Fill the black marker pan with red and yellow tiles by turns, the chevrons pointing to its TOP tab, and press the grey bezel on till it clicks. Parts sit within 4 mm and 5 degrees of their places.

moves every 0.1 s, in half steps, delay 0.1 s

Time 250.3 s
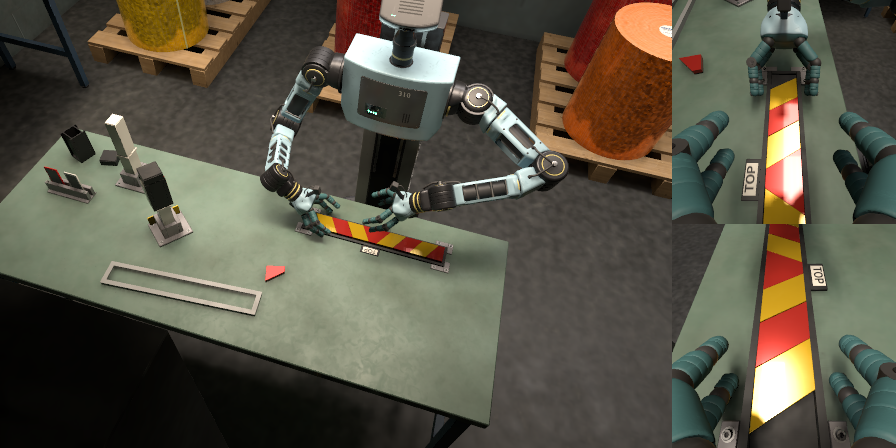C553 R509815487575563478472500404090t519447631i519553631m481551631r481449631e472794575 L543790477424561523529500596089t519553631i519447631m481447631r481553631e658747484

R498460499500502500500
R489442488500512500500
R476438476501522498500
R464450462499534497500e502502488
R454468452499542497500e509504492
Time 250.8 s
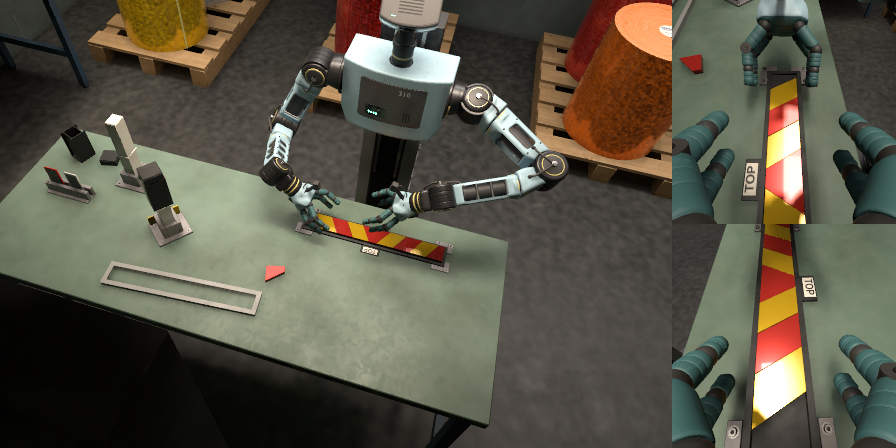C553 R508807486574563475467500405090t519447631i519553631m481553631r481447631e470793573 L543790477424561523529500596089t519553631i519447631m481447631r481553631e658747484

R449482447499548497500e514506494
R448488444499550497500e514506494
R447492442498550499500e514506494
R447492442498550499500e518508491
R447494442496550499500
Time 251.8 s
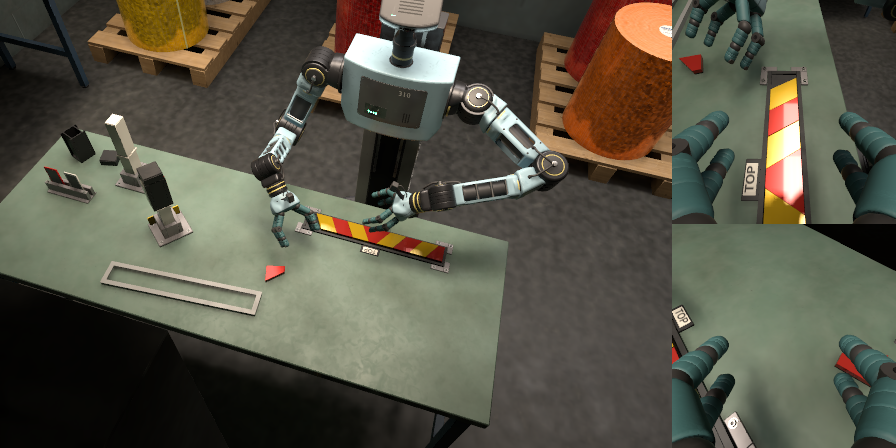C553 R486802462544560433416501445090t519447631i519553631m481553631r481447631e475796569 L543790477424561523529500596089t519553631i519447631m481447631r481553631e658747484

R446508444497552501500e537510469
R448508444497552501500e535508467
R453508448497548501500e535508467
R458508453497542501500e533506466
R468506463497534501500
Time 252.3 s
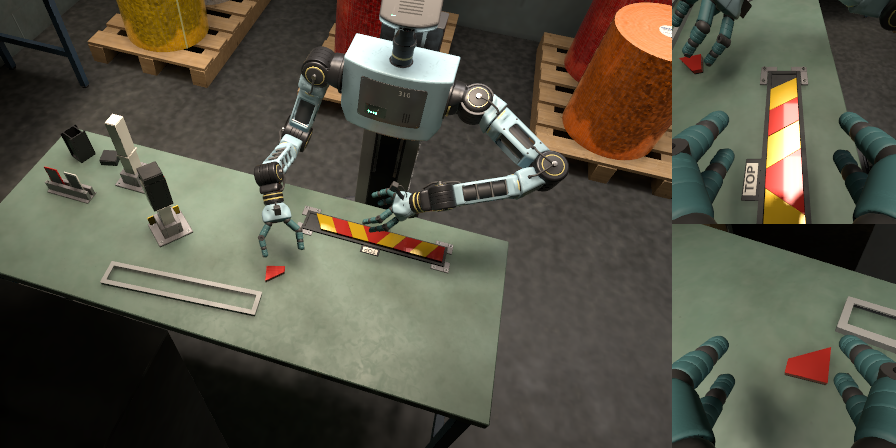C553 R475803450519559422403501477090t519447631i519553631m481553631r481447631e482797563 L543790477424561523529500596089t519553631i519447631m481447631r481553631e658747484

R477504474497526501500
R488502486
hold
hold
hold
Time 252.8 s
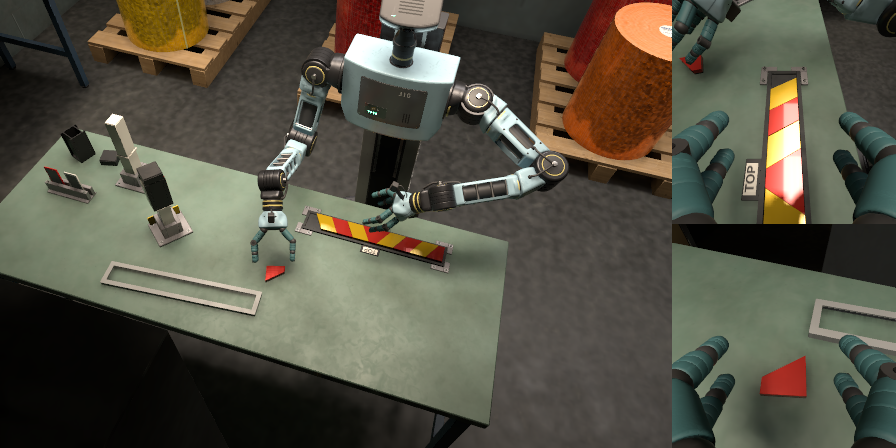C553 R470804444505558419400500494090t519447631i519553631m481553631r481447631e486798559 L543790477424561523529500596089t519553631i519447631m481447631r481553631e658747484

R499500502t500501500i500499500m500499500r500502500
Rt500505500i500495500m500495500r500506500
hold
Rt500505500i500495500m500495500r500506500
Rt500505500i500495500m500495500r500505500
Rt500501500i500499500m500499500r500501500
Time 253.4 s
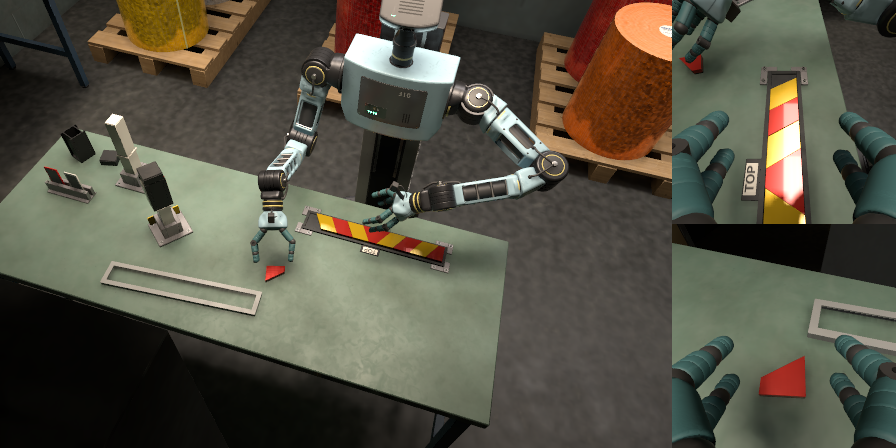C553 R470804444505558419400500494081t519452631i519549631m481549631r481452631e486798559 L543790477424561523529500596089t519553631i519447631m481447631r481553631e658747484

Rt500507500i500490500m500490500r500511500
Rt500501500i500499500m500499500r500502500
Rt500509500i500487500m500487500r500514500
R500508500500502500500t500499500i500501500m500501500r500497500
R501524498500506500500
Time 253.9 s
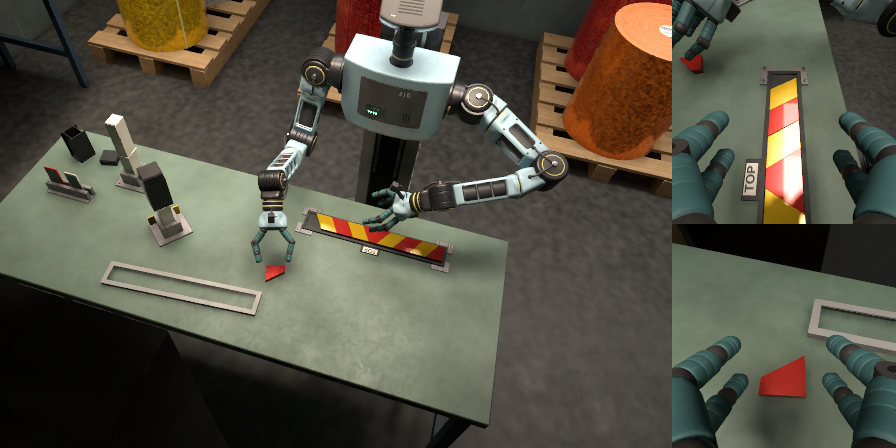C553 R470804444505558419400500494065t519459631i519540631m481540631r481462631e486798559 L543790477424561523529500596089t519553631i519447631m481447631r481553631e658747484

R503542497500508500500
R503554497500510500500
R503552499500508500500
R502544501
R501530503
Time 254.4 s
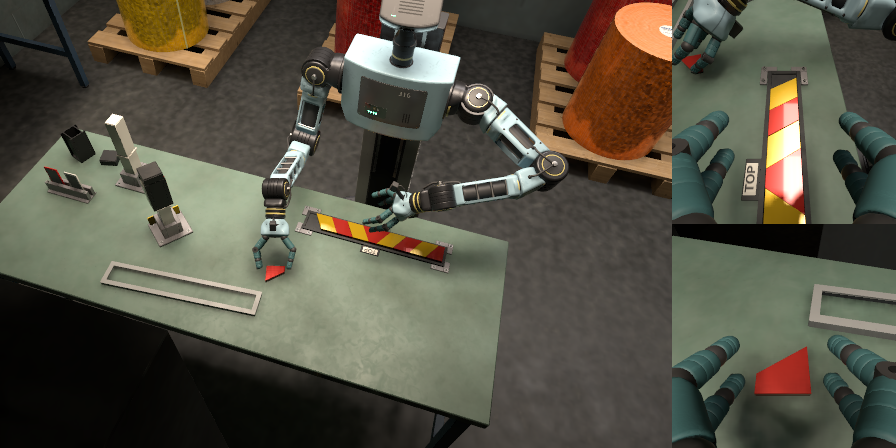C553 R470813443501559419400500499071t519456631i519543631m481544631r481457631e488798560 L543790477424561523529500596089t519553631i519447631m481447631r481553631e658747484

hold
hold
hold
hold
Rt500507500i500493500m500493500r500507500
Rt500512500i500488500m500488500r500512500
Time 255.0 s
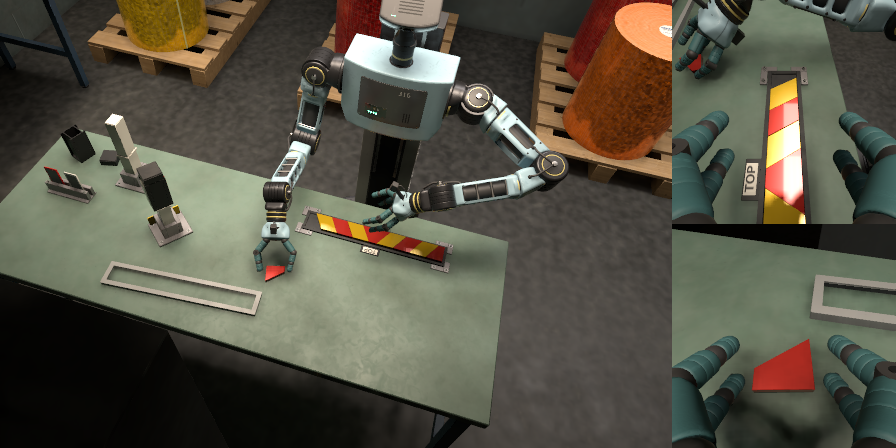C553 R470816443500559419400500500071t519456631i519544631m481544631r481456631e489799561 L543790477424561523529500596089t519553631i519447631m481447631r481553631e658747484

Rt500512500r500512500
Rt500503500i500496500m500496500r500505500
Rt500510498i500485497m500485497r500516497
Rt500516496i500474493m500473493r500527493
Rt500521494i500468489m500466489r500534489
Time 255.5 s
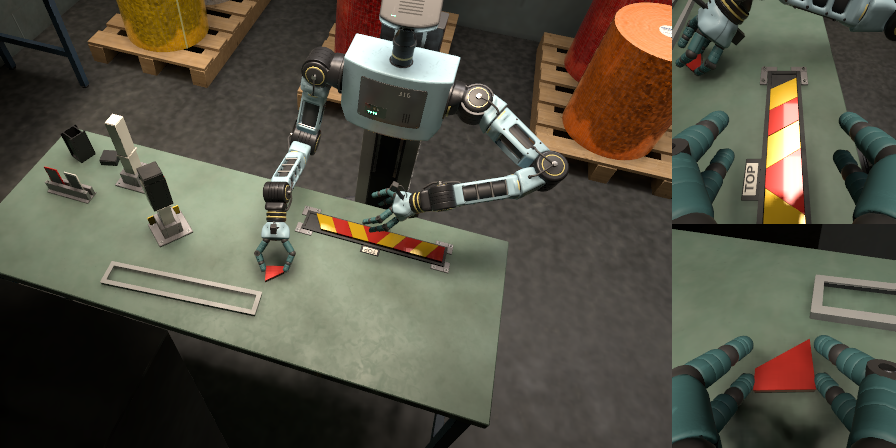C553 R470816443500559419400500500042t519470630i519529631m481534631r481467631e489799561 L543790477424561523529500596089t519553631i519447631m481447631r481553631e658747484

Rt500496501i500506501m500497500r500502500
Rm500497500r500502500
Ri500521506m500496500r500503500
Rm500495500
Rm500494500r500505500
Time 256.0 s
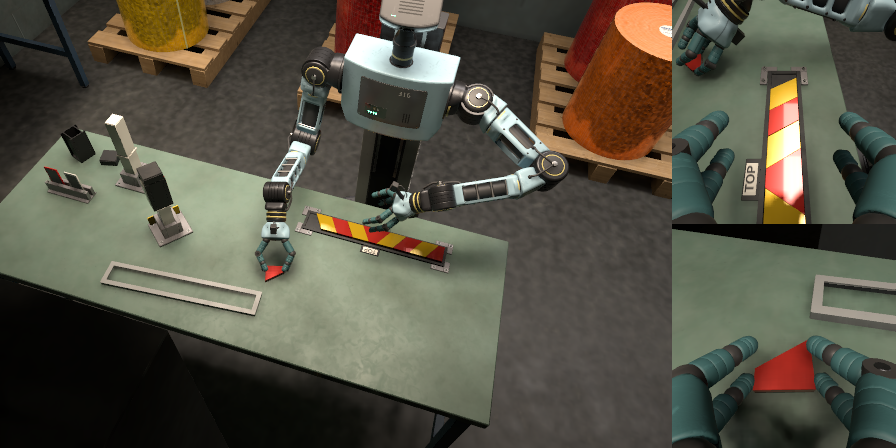C553 R470816443500559419400500500041t519471631i519527630m481534631r481466631e489799561 L543790477424561523529500596089t519553631i519447631m481447631r481553631e658747484

R499496502m500493500r500506500e508500496 L499500497
R499480502r500507500 L497500482500496500500
R501460503500498500500m500493499 L495502461500490500500
R512440510499492502500m500492498r500508499 L492504432500482500500
R523434520500482500500r500509499 L489504409499476502500
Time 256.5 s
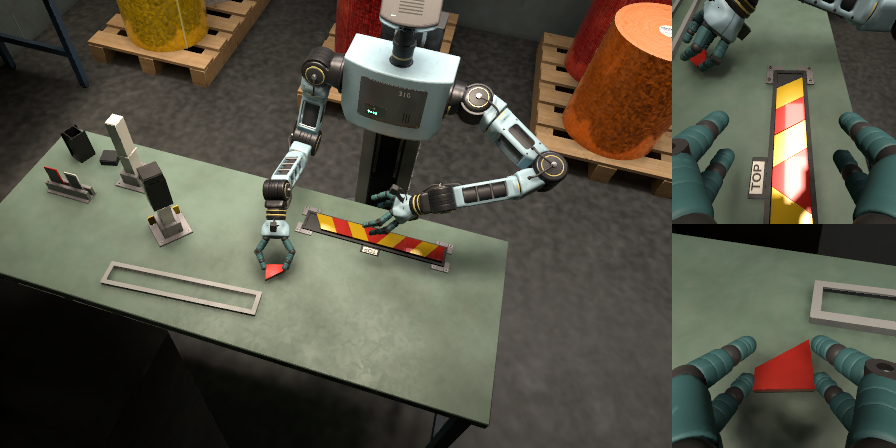C553 R470813443501559419400500499044t519470631i519530631m481533632r481466632e489799560 L542790473424561521526500596089t519553631i519447631m481447631r481553631e657747484

R541446531500470500500m500491499e475498513 L486506389499472502500
R553462539500460500500m500491499r500510499e473498521 L485506378499468502500
R562476544500456500500r500511498 L483508371499466502500
R566482545500452500500m500490498 L484508367499464504500
R565486547501452498500m500489498r500512498 L484508367499464504500
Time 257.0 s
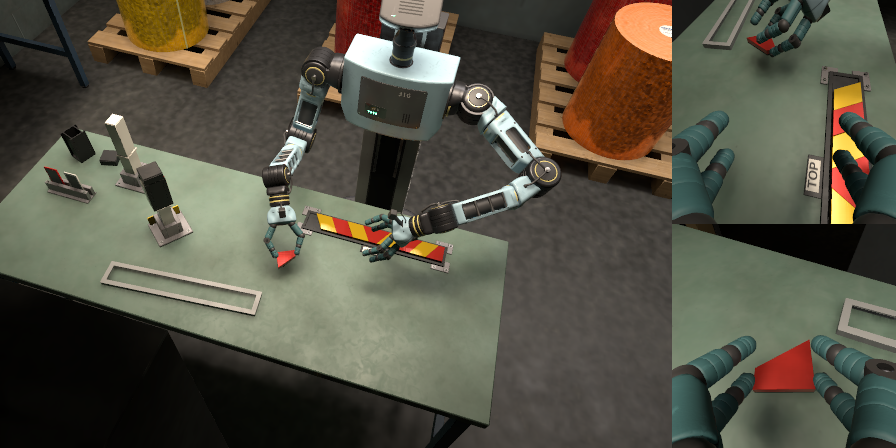C553 R481803451520559422403499474044t519470631i519530631m481533631r481467632e483798564 L539792447420560504505499600089t519553631i519447631m481447631r481553631e651749479

R565490547501450498500 L484508367497464503500
R565492547499452497500m500488498r500512498e476494518 L484508367497464501500e449504469
R565494547499450497500e481494513 L484508369497464501500e444502470
R565498547501452498500m500487498r500513497 L485506378497466501500e444502472
R565500547500450500500r500514497 L489506394497470501500e446504477
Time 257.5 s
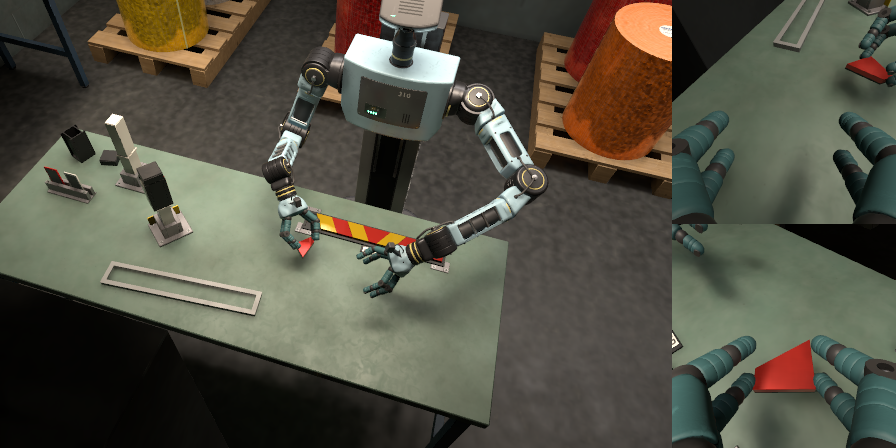C553 R493802459543558431415500447044t519470631i519530631m481533631r481467632e479797568 L536793422420559487483499599089t519553631i519447631m481447631r481553631e643751475

R565502547500452500500m500486497 L491504415497476501500e455504482
R565506547500452500500r500514497 L494502437497482501500e464502487
R567508548501452498500m500485497r500515497 L497500463497488501500
R567510548501450498500m500484497 L499500483
R565512547501450498500
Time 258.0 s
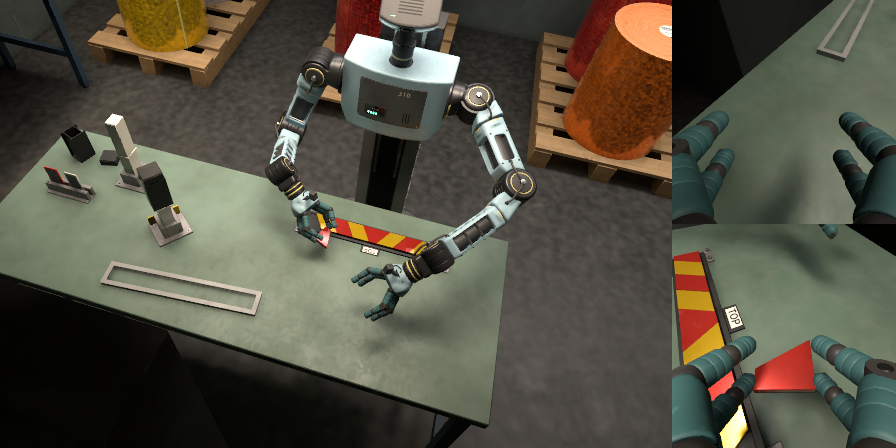C553 R507803469562559449437499423044t519470631i519530631m481533631r481467631e476796569 L534794407422558476470500595089t519553631i519447631m481447631r481553631e634752471

R563514547500452500500m500483497r500516497
R558514543500456500500
R551512539500462500500r500517496e500502485
R541510531501468498500m500482497
R530506524501476498500r500518496
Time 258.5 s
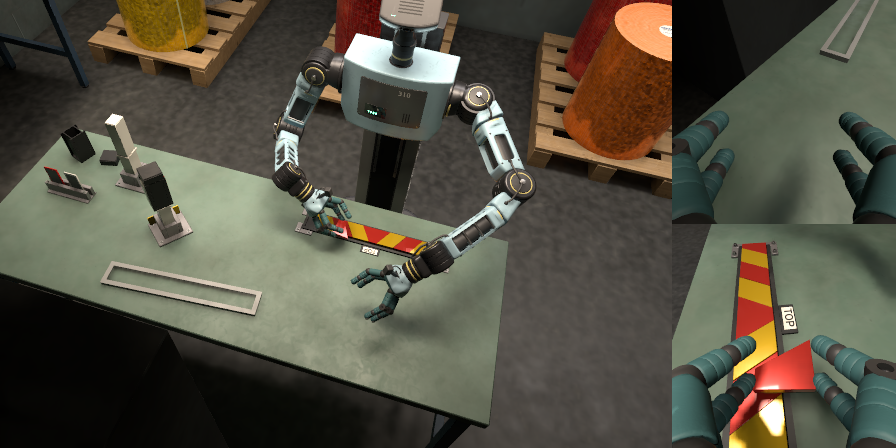C553 R519806477575559470463499407044t519470631i519530631m481533631r481467631e474795568 L534794407422557475469500595089t519553631i519447631m481447631r481553631e634752471

R519504514m500481496
hold
Rm500480496r500519496
hold
Rm500479496
Rr500520496
Rm500478495 B499499500
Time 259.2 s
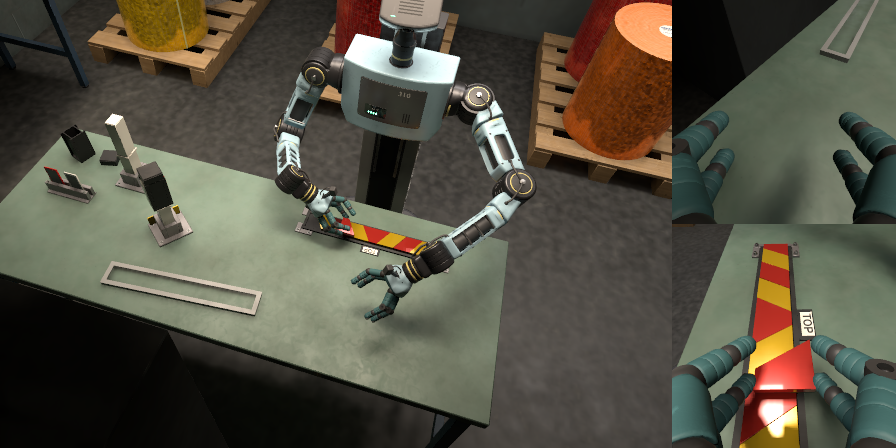C553 R522806480578558476471500404044t519470631i519530631m481533631r481467631e475795566 L534794407422557475469500595089t519553631i519447631m481447631r481553631e634752471

B498497500
Rm500478495r500521495 B496496500
Rm500477495 B496496500
Rr500522495 B497497500
B499492501
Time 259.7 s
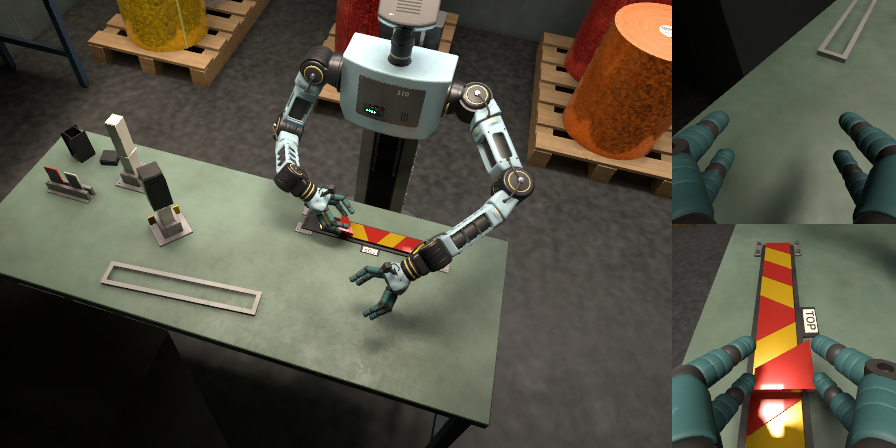C553 R521806482578558476471500404044t519470631i519530631m481533631r481467631e474795568 L533794409422557475469500595089t519553631i519447631m481447631r481553631e633752473

Rm500476494r500523495 B498479501
B498463502
B497451502
Rr500524494 B497448503
Rm500475493 B496453502
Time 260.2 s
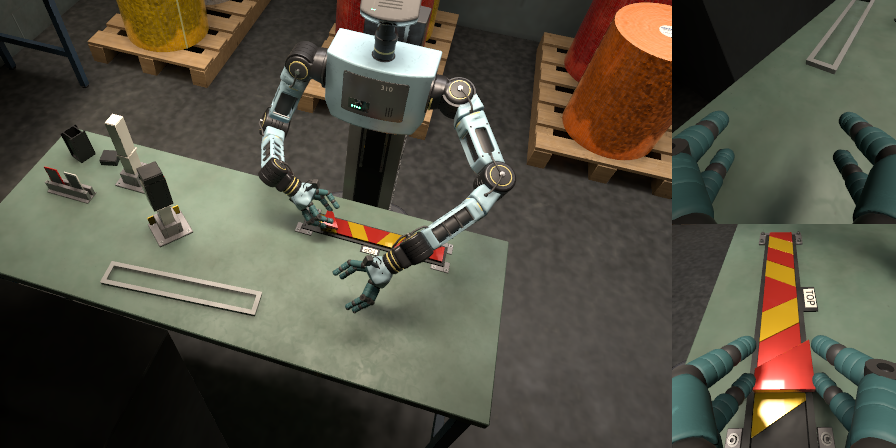C553 R506806487578558476471500404044t519470631i519530631m481533631r481467631e461795573 L518794415422557474469500595089t519553631i519447631m481447631r481553631e621752478

Rr500525494 B497465502
Rm500474493 B499482501
hold
Rr500526493
hold
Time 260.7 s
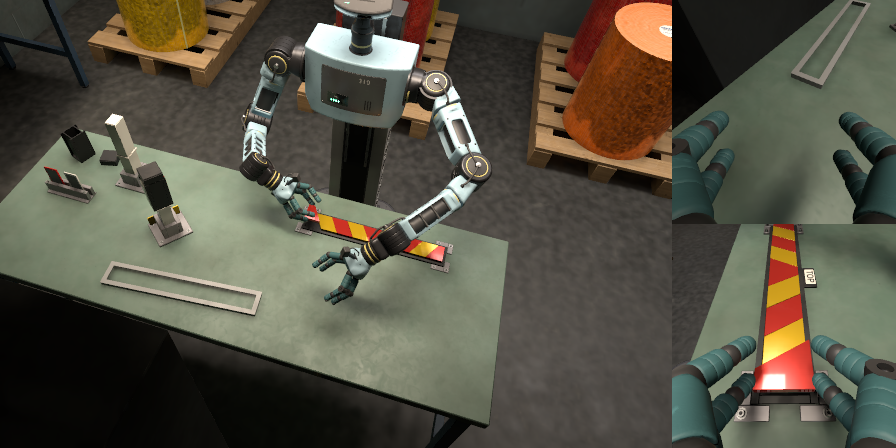C553 R496806491578558477472500404044t519470631i519530631m481532631r481467631e447796578 L508794419422558474468500595089t519553631i519447631m481447631r481553631e607752484

Rm500473492r500527493
hold
hold
Rm500472492r500528492
hold
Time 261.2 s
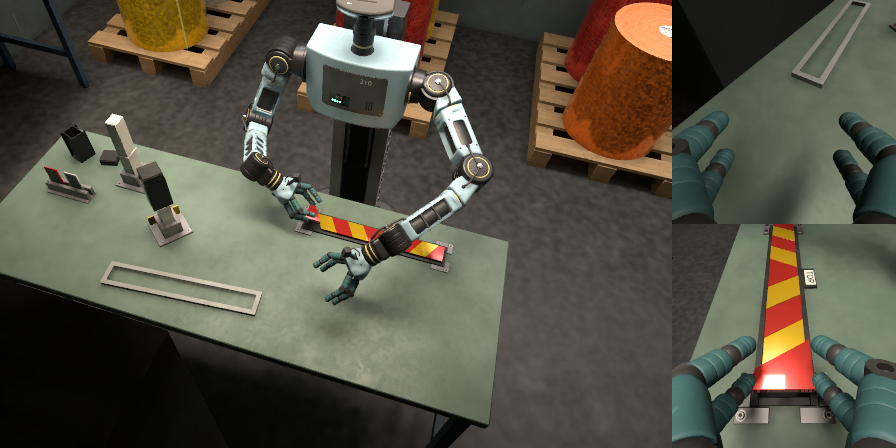C553 R496806491578558477472500404044t519470631i519530631m481532631r481467631e447795578 L508794419422557474468500595089t519553631i519447631m481447631r481553631e607752484

Rr500529492
hold
Rm500471491
Rr500530491
hold
R499510504
R496522505m500470491r500531491
R496532505
R499534504m500470490
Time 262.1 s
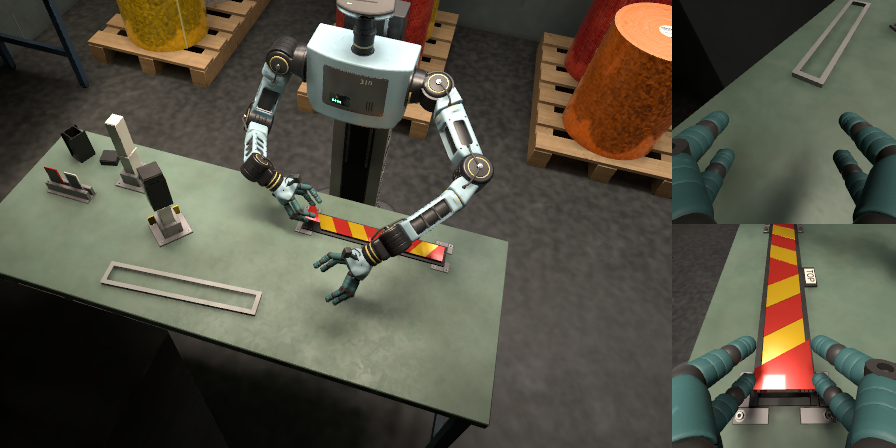C553 R496808491578558477472500404044t519470631i519530631m481532631r481467631e447795578 L508794419422557474468500595089t519553631i519447631m481447631r481553631e607752484

R501528503m500469490r500532490
R506522500
R506516500
R506514500r500533490
Rm500468489
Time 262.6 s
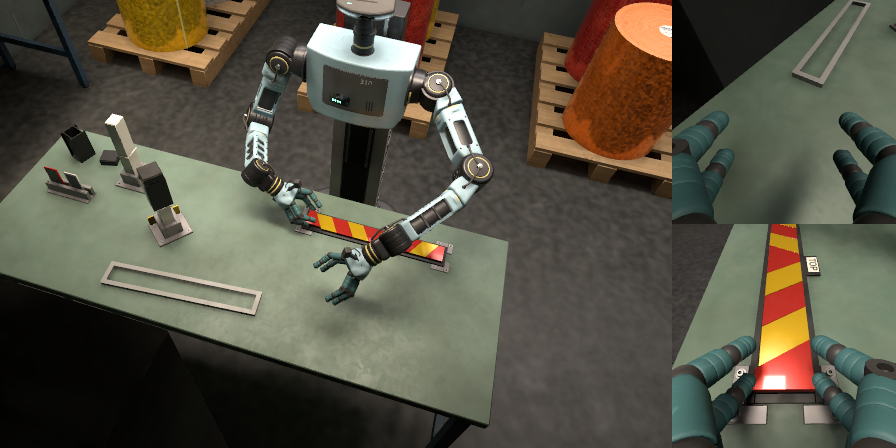C553 R496813492578558477472500404044t519470631i519530631m481532631r481467631e448796579 L508794419422557474468500595089t519553631i519447631m481447631r481553631e607752484

R501504503r500533489
hold
Rm500467489r500534489
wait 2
Rt500489500i500511500m500476493r500525493 Lt500503500i500497500m500497500r500503500
Rt500478500i500523500m500489499r500512499
Rt500479500m500493500r500508500 Lt500503500
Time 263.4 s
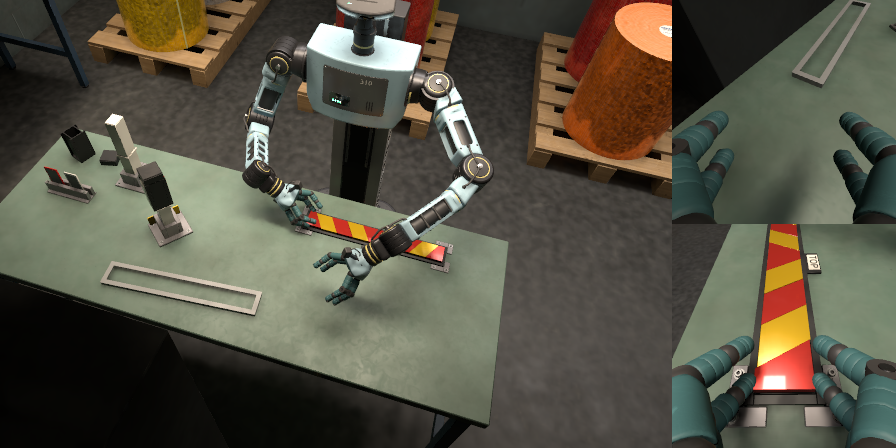C553 R496815492578558477472500404053t519465631i519534631m481533631r481467631e448796580 L508794419422557474468500595092t519554631i519446631m481446631r481554631e607752484

Rm500497501r500504501
Rm500500501r500500501
Rm500503501r500497501
Rm500507501r500493501
Rm500510500r500490500
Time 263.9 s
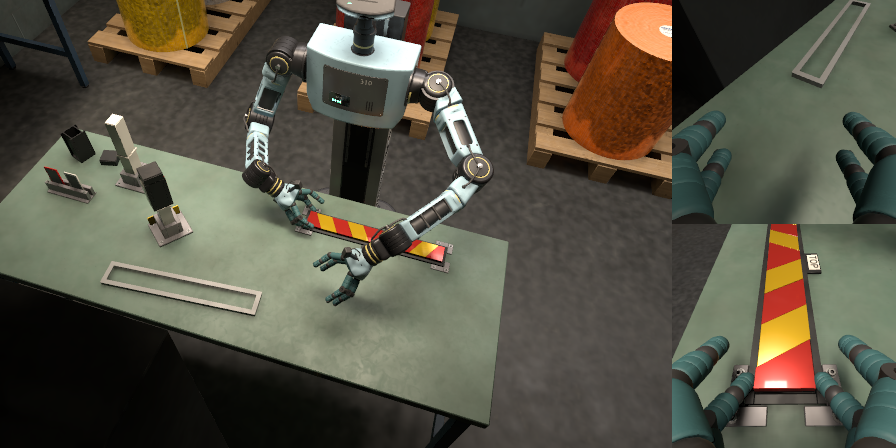C553 R496814492578558477472500404089t519448631i519552631m481535632r481465633e448796580 L508794419422557474468500595095t519556631i519444631m481444631r481556631e607752484

Rm500513499r500486499
Rm500514498r500486498
hold
hold
R500494500r500497499
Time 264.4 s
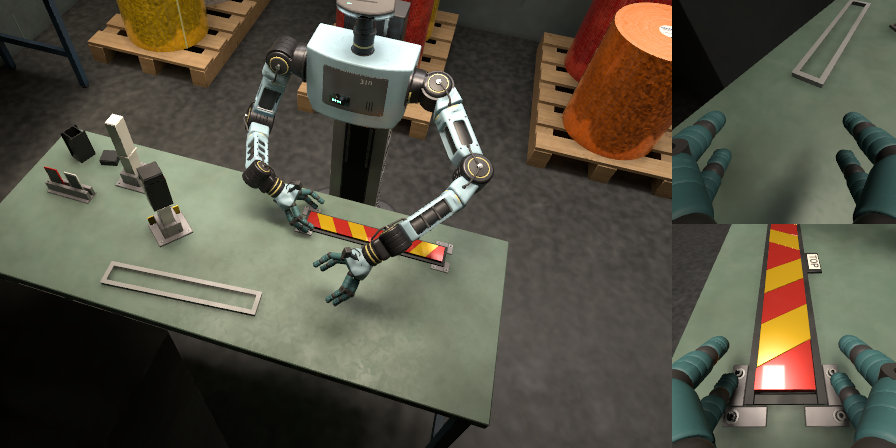C553 R496815492578558477472500404089t519447631i519553631m481551631r481449632e448796580 L508794419422557474468500595095t519556631i519444631m481444631r481556631e607752484

R500482500 L498498506
R499466502 L496498507
R499452502e498498485
R499448502e499498483
R501450503
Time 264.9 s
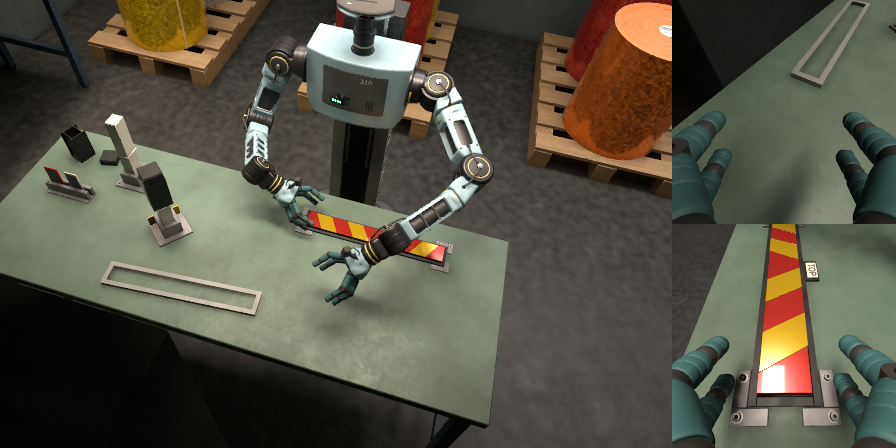C553 R496809492578558477472500404089t519447631i519553631m481553631r481447631e448796579 L508794419422557474468500595095t519556631i519444631m481444631r481556631e607752484

R501462503
hold
hold
R499496502500498500500
hold
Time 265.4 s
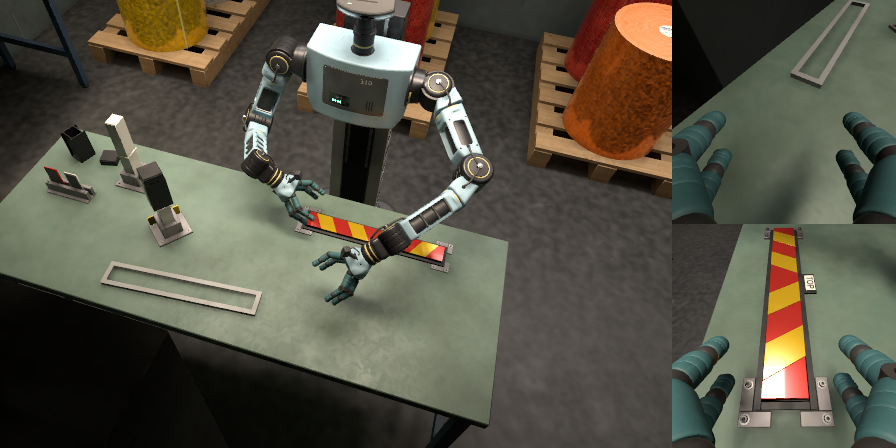C553 R496804492578558477471500404089t519447631i519553631m481553631r481447631e447795577 L508794419422557474468500595095t519556631i519444631m481444631r481556631e607752484

hold
hold
B503499494
B509497482
B516494467
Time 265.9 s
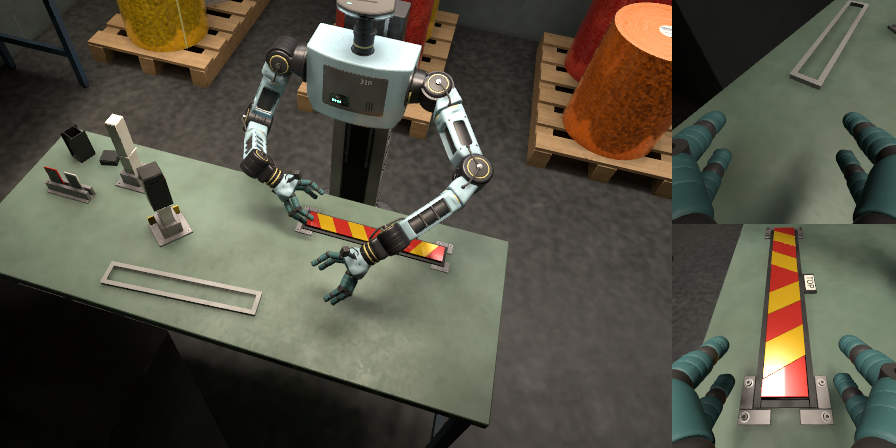C553 R495803492578559477471500404089t519447631i519553631m481553631r481447631e447795577 L506794419422557475469500595095t519556631i519444631m481444631r481556631e607752483

B522491453
B528489441
B532487432
B535486426
B536485424
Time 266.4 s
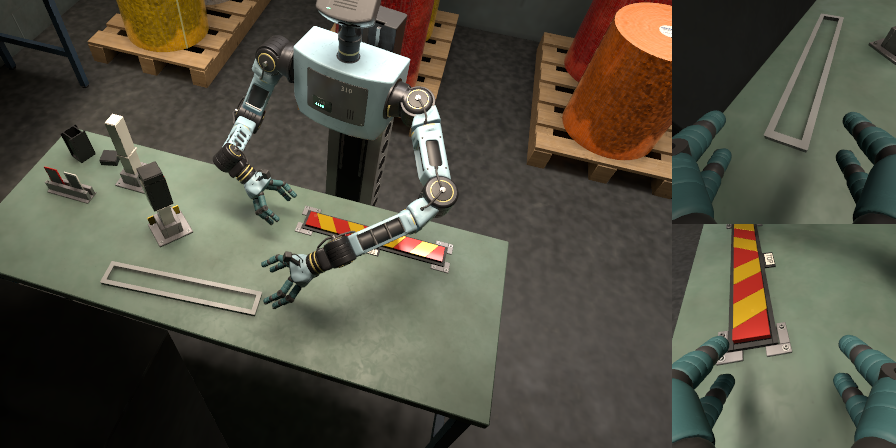C553 R469804490572559462453500412089t519447631i519553631m481553631r481447631e439795582 L465794417419557491489500599095t519556631i519444631m481444631r481556631e580752462

B535485425
B533486430
B529488437
B524491448
B518493461
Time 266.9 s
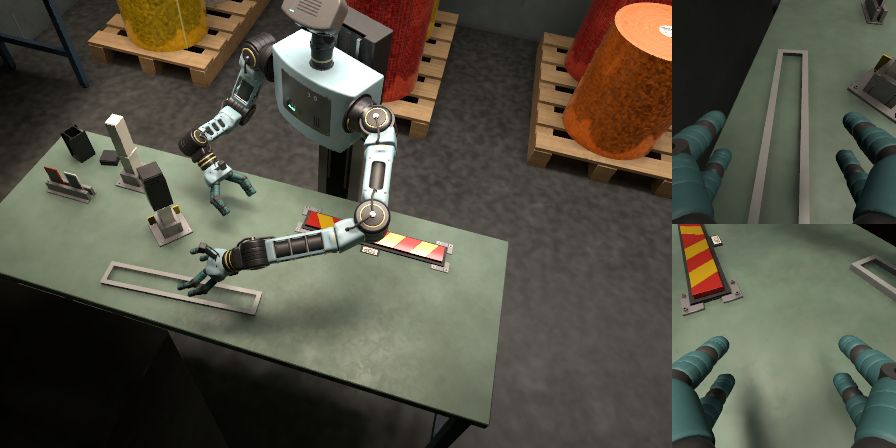C553 R436804495560558445432500426089t519447631i519553631m481553631r481447631e430795593 L414794425419558511514500599095t519556631i519444631m481444631r481556631e536751440

B511496477
B505498491
hold
hold
hold
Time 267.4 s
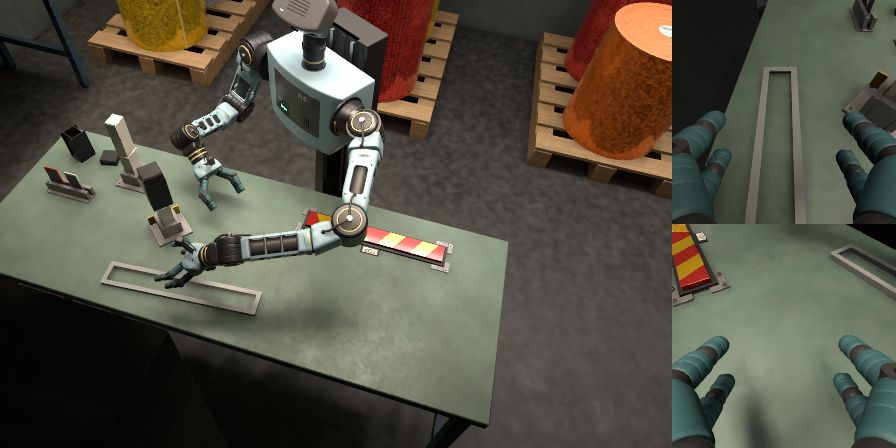C553 R429803498556558442428500430089t519447631i519553631m481553631r481447631e428795596 L403794429420557516520500598095t519556631i519444631m481444631r481556631e521751436

hold
hold
hold
hold
L502512501
L503528499
